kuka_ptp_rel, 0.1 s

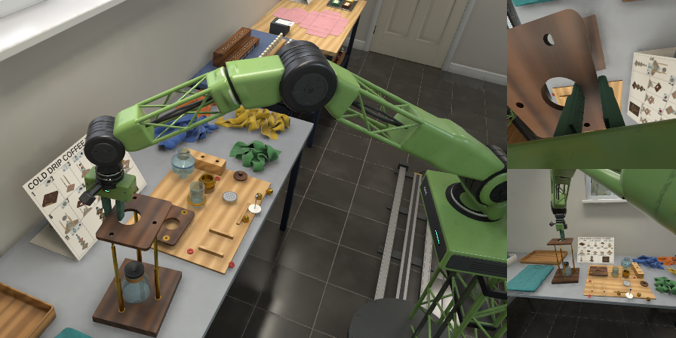R joints -17 60 57 0 63 112, 1065 310 333, 1 0 -100, 100 -8 1, 23. Torso joints 816. Base. Camera 693 1087 1189, 3 -78 -63, -99 -13 10

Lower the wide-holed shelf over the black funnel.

PTP_REL {A1 -0.01, A2 0.25, A3 0.16, A4 -0.02, A5 -0.44, A6 0.02}
GRIP(0.5)
